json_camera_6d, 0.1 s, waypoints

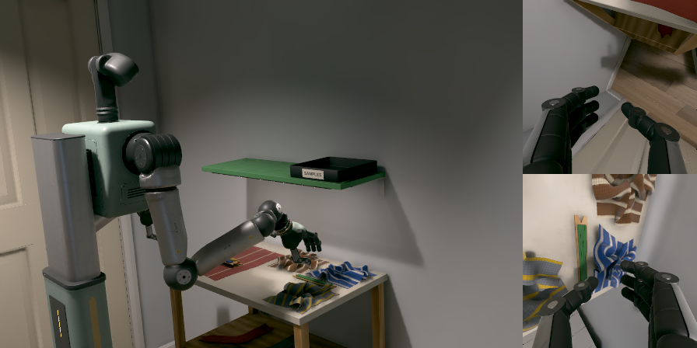R 164 270 1824, 59 64 50, 38 -76 53, 33, tips 0 -26 144, 23 24 146, 0 24 146, -23 24 146. L -410 242 2215, 30 74 60, -37 68 -64, 32, tips 0 26 144, 23 -24 147, 0 -23 146, -23 -24 147. Base. Camera 701, -6 -98 -18
{"right": {"position": [0.164, 0.270, 1.824], "rotation": [-0.714, 0.119, 0.690, 0.382, -0.759, 0.527], "gripper": 0.033, "thumb": [0.000, -0.026, 0.144], "index": [0.023, 0.024, 0.146], "middle": [0.000, 0.024, 0.146], "ring": [-0.023, 0.024, 0.146]}, "left": {"position": [-0.410, 0.242, 2.215], "rotation": [0.880, 0.026, -0.475, -0.365, 0.677, -0.640], "gripper": 0.032, "thumb": [0.000, 0.026, 0.144], "index": [0.023, -0.024, 0.147], "middle": [0.000, -0.023, 0.146], "ring": [-0.023, -0.024, 0.147]}, "base": [0.000, 0.000, 0.000]}

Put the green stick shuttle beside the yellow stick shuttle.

{"right": {"position": [0.166, 0.276, 1.826], "rotation": [-0.719, 0.096, 0.688, 0.433, -0.712, 0.552], "gripper": 0.032, "thumb": [0.000, -0.027, 0.145], "index": [0.023, 0.024, 0.146], "middle": [0.000, 0.024, 0.146], "ring": [-0.023, 0.024, 0.146]}, "left": {"position": [-0.410, 0.241, 2.215], "rotation": [0.879, 0.027, -0.476, -0.371, 0.666, -0.647], "gripper": 0.032, "thumb": [0.000, 0.026, 0.145], "index": [0.023, -0.025, 0.147], "middle": [0.000, -0.023, 0.146], "ring": [-0.023, -0.024, 0.147]}, "base": [0.000, 0.000, 0.000]}
